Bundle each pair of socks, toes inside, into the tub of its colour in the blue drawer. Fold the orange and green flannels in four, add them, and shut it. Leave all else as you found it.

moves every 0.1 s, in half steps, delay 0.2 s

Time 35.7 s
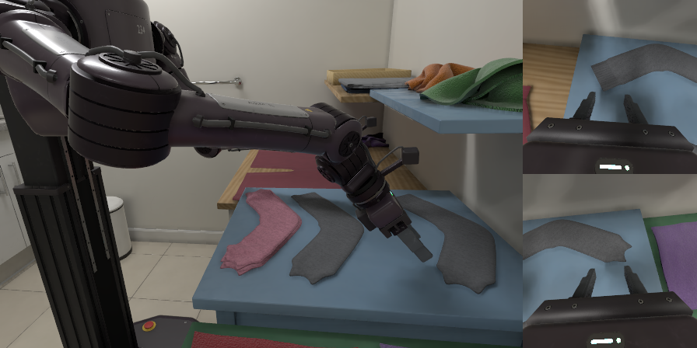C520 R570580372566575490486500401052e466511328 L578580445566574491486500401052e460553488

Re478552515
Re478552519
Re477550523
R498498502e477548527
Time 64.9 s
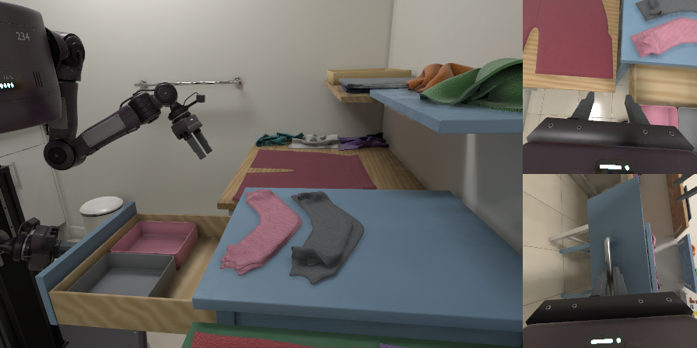C520 R383615434588534532538407495010e323551351 L456568494550586492485500401056e348560486

hold
hold
hold
hold
hold
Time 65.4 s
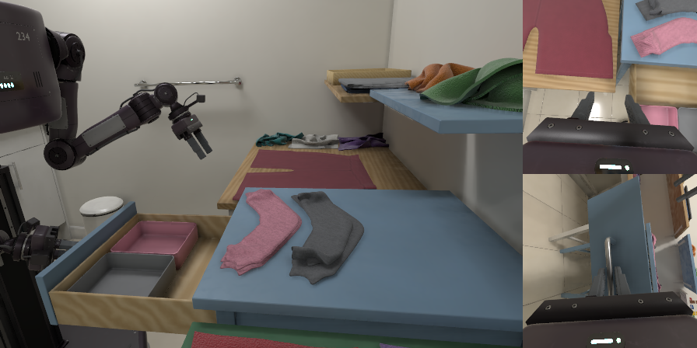C520 R383615434588534532538408495024e323551351 L456568494550586492485500401056e348560486

R500498500
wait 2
R494498499
R489496495
R482492488
R477490481
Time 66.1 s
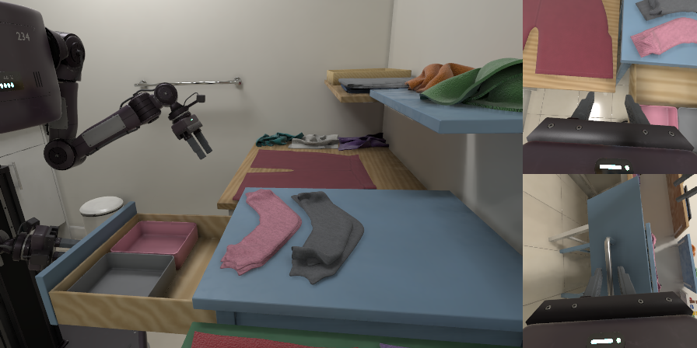C520 R383615434588534532538408495028e323550351 L456568494550586492485500401056e348560486

R474488473
R475488467
R476486459502502500500
R475486453504506501500
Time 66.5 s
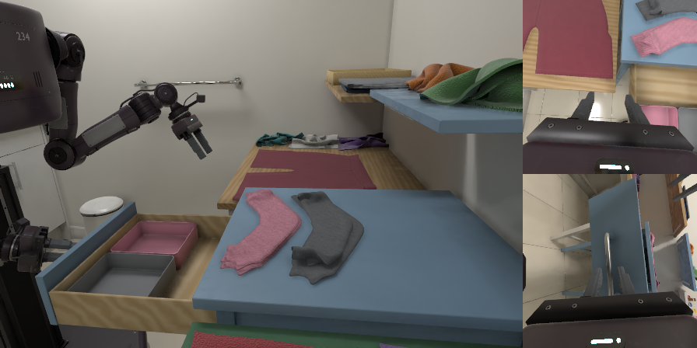C520 R378613430588534532538408495028e321548347 L456568494550586492485500401056e348560486

R474486441505508503500e479466465
R476484431506508503500e478456459
R479484422506508503500
R484482417506508503500
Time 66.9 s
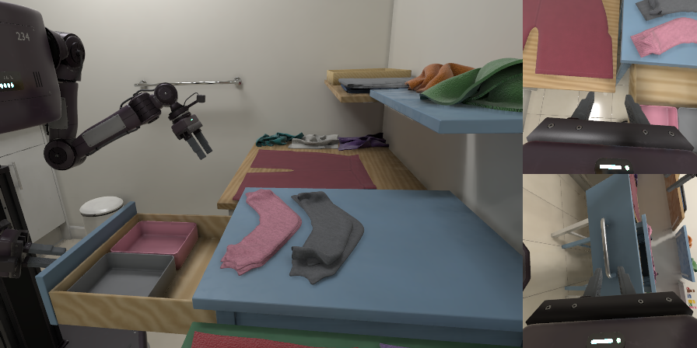C520 R373610419589535530539408492028e318542340 L456568494550586492485500401056e348560486

R492482416507508505500
R501480417509510505500
R510480412513516506500e496444460
R515478407516522510500e500442460
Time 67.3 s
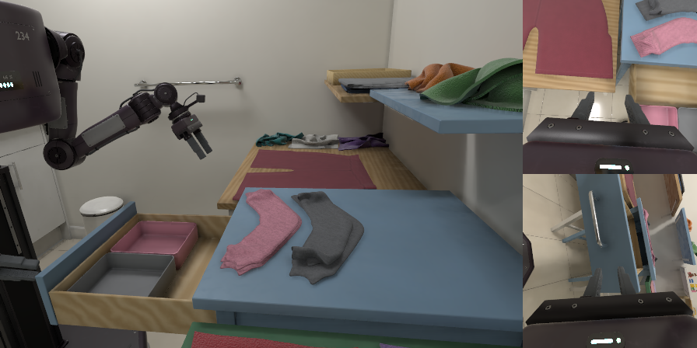C520 R370606401589537526542410484028e316531329 L456568494550586492485500401056e348560486

R519476404518524514500
R523476406518524514500
R524476414518524512500
R522476428518524512500
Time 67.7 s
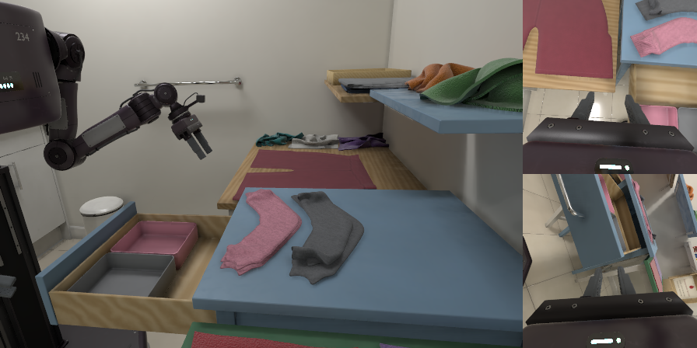C520 R373602380589541518545417468028e318518320 L455568494550586493485500401056e349560486

R525474444520524511500
R526476458520524511500
R536476467518524512500
R545474474518524514500
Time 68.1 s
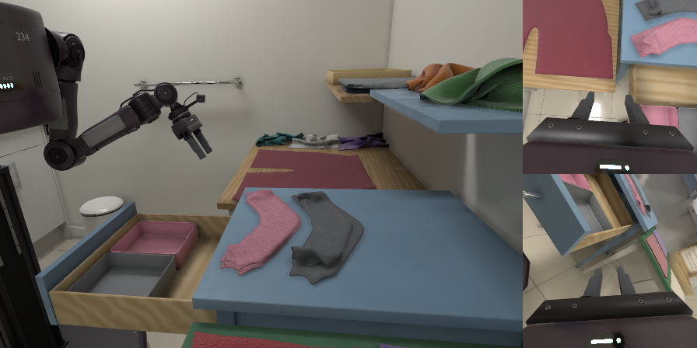C520 R379597363587548508545428448028e323505313 L456568494550586493485500401056e348560486

R554474478518524514500
R558474482518524512500
R560474484518524512500
R561476488518522514500
